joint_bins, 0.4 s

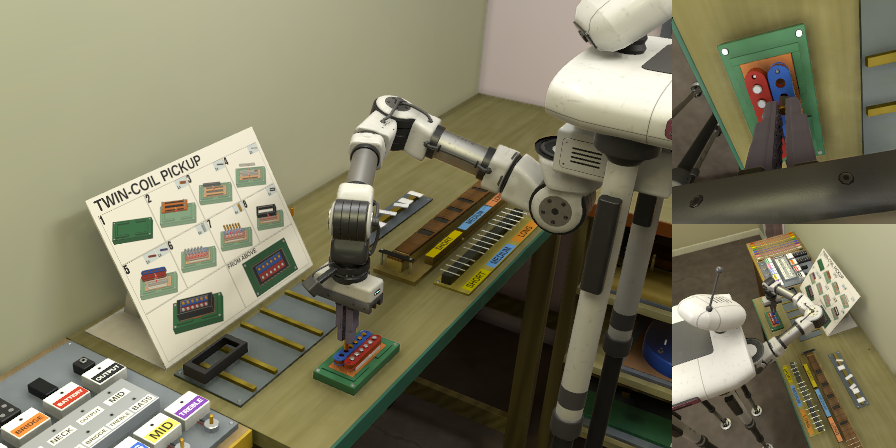R joints -5 106 -92 111 -76 82 25, 459 405 76, 0 0 -100, 100 0 0, 6. Torso joints 661. Base. Camera -175 1440 910, 48 -75 -45, -83 -55 3

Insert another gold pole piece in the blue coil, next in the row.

128 127 126 129 126 127 128 1 128 128 128 128
